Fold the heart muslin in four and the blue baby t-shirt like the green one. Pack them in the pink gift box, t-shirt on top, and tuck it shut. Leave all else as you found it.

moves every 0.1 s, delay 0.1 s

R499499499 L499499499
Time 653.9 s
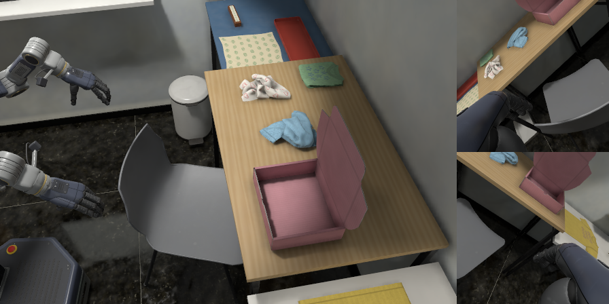C551 R392743401500600500600500505096t515488623i521606624m504606625r487607622l472604602e314743420 L375742506500600500400500495096t515512623i521394624m504394625r487393622l472396602e296741531

B502503501
B507510503
B515519506
B522529509
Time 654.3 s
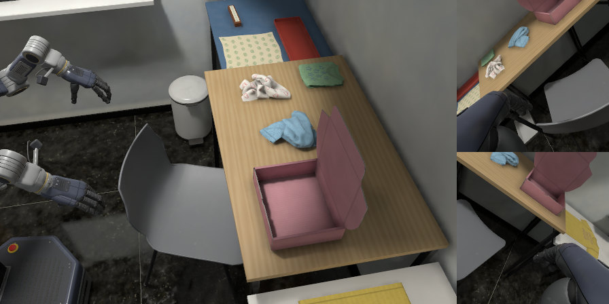C551 R393743403500600500600500505096t515488623i521606624m504606625r487607622l472604602e315743422 L376741509500600500400500495096t515512623i521394624m504394625r487393622l472396602e297741533

B528537512
B533543514
B536548516
B538551516
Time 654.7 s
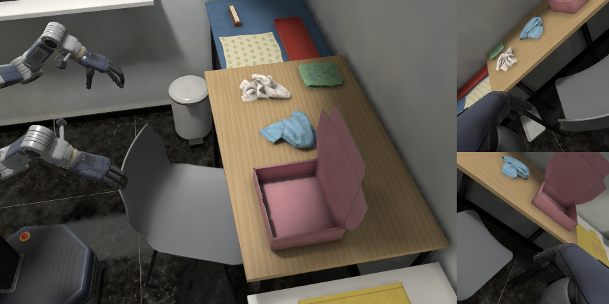C551 R406743427500600500600500509096t515488623i521606624m504606625r487607622l472604602e326742440 L385742531500600500400500491096t515512623i521394624m504394625r487393622l472396602e304741550

B538551516
B538550516
B535547516
B532542514
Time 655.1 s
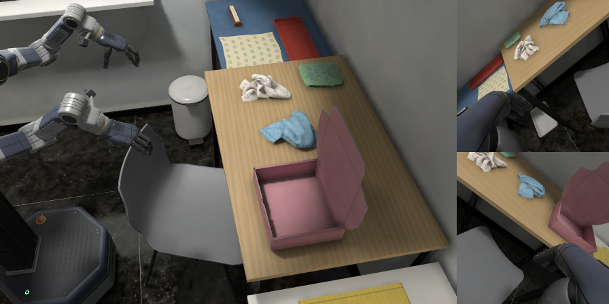C551 R420743458500600499599500514096t515488623i521606624m504606625r487607622l472604602e340743467 L394742561500600500401500486096t515512623i521394624m504394625r487393622l472396602e312741576

B527535511
B521527509
B514518506
B506509503
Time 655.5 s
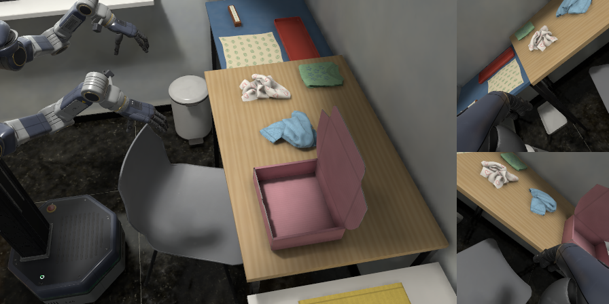C551 R429743478500600499598500517096t515488623i521606624m504606625r487607622l472604602e349743486 L400742581500600499402500483096t515512623i521394624m504394625r487393622l472396602e318741594

hold
hold
hold
hold
